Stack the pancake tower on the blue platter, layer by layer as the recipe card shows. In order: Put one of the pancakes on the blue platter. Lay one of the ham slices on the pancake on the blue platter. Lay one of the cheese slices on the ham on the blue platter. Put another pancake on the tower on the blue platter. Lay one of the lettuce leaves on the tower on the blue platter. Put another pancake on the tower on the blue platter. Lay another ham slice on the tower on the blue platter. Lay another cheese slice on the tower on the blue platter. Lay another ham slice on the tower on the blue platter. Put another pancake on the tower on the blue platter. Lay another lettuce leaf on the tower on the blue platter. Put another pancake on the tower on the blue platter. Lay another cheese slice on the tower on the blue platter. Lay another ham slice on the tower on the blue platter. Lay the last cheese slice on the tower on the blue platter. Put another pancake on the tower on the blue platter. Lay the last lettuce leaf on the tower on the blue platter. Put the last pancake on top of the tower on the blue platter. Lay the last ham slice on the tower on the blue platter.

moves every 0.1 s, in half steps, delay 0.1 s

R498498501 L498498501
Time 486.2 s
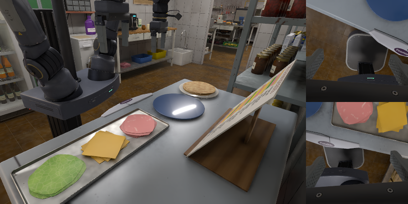C528 R470530393500600500462500408110e392474393 L506545471500600500462500407110e455473528

B500504495
B502515484
B504530468
B507544454
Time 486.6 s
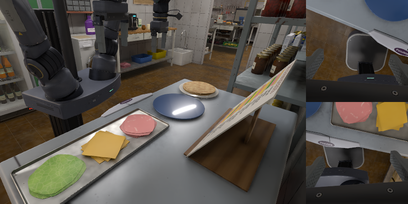C528 R469530394500600501459501409110e391474396 L508545470500600500459500409110e457473529

B508552445
L500500503 B509556439
B509555440
B508552444
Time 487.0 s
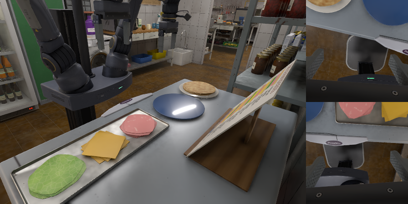C528 R467530403500600500444500417110e391474415 L518545471500600500444500417110e476473536

B507543453
B504530467
B502516482
hold
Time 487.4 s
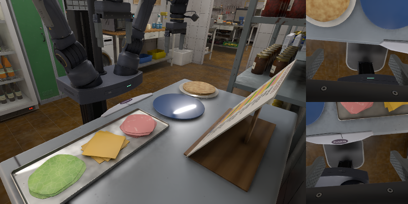C528 R467530409500600500434500425110e392474434 L526546470500600500434500425110e495473540

hold
hold
hold
hold
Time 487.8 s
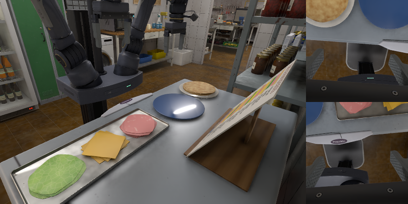C528 R466530408500600500434500425110e392474434 L526545469500600500434500425110e495473540

hold
hold
R505518497500498500460 L512514499500498500460
R516538491500498500460 L528528498500496500460
